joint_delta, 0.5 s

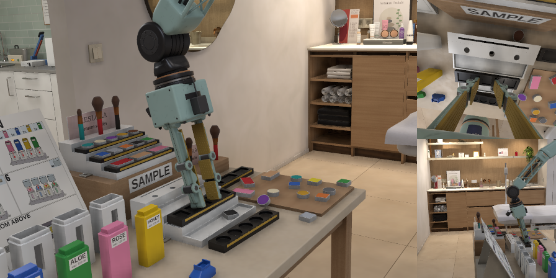R joints 2 40 99 0 57 -3, 732 -27 70, -27 1 -96, 1 -100 -2, 46. Torso joints 36. Camera 92 798 455, 58 -77 -25, -81 -59 -5

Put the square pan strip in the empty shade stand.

R494529458487563516515
